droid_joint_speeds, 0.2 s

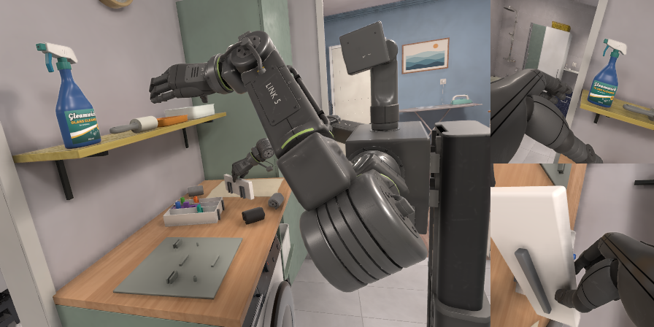R joints 100 54 -108 93 63 -30 -19, 666 -257 160, 61 -34 -71, 47 88 -1, 9, tips 14 23 104, 14 50 106, 5 38 52, -9 36 47, -18 35 43. L joints 45 97 11 125 80 -63 99, 413 329 543, 74 -54 -40, -67 -66 -34, 81, tips 13 10 103, 18 -89 104, 3 -89 105, -11 -90 102, -24 -88 86. Torso joints 760. Base. Camera 26 795 521, 47 -85 -23, -88 -46 -12

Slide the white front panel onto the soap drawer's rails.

[-0.17, -0.40, 0.16, -0.22, -0.69, -0.60, 0.96, 1.00, 0.000, 0.000, 0.000, 0.000, 0.000, 0.000, 0.000, 0.000, 0.000, 0.000, 0.000, 0.000, 0.000, 0.000, 0.000, 0.00, 0.00, 0.00, 0.00, 0.00, 0.00, 0.00, 0.00, 0.000, 0.000, 0.000, 0.000, 0.000, 0.000, 0.000, 0.000, 0.000, 0.000, 0.000, 0.000, 0.000, 0.000, 0.000, 0.000, 0.000, 0.000, 0.00]
